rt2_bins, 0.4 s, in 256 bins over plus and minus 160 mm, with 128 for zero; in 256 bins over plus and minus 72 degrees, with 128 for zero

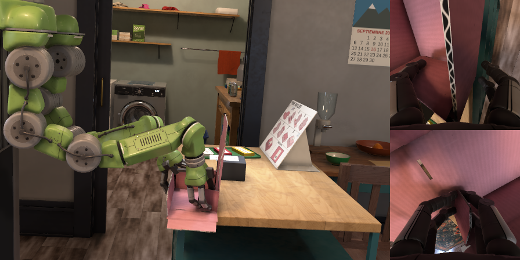R 579 -90 868, 25 19 -95, 43 86 28, 0, tips 18 -1 144, 18 12 148, -18 9 148, -18 -4 144. L 524 130 856, 53 3 -85, -84 14 -52, 106, tips 18 59 147, 18 -63 146, -18 -58 147, -18 59 147. Base. Camera 458 -1463 1364, 5 98 -18, 100 -4 6

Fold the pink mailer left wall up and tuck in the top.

0 128 128 128 128 128 128 255 128 128 128 128 128 128 128 128 128 128 128 128 129 127 117 127 125 128 69 128 128 128 128 131 128 128 127 127 128 128 128 128 128 128
